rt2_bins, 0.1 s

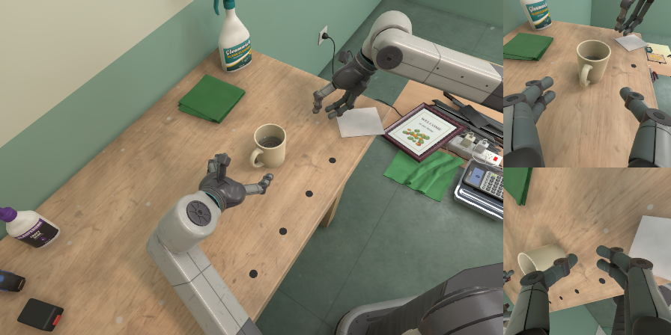R 635 224 88, 3 47 -88, 8 -88 -47, 27, tips 0 -23 145, 12 22 146, -12 22 147. L 483 456 107, 70 -46 -54, -55 -83 -1, 98, tips 0 58 146, 12 -57 147, -12 -57 147. Camera 94 457 726, 54 -2 -84, -16 -99 -7

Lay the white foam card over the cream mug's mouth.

0 131 125 118 128 131 121 199 128 128 128 128 128 128 128 128 128 119 138 133 132 133 126 55 128 128 128 128 128 128 128 128 128
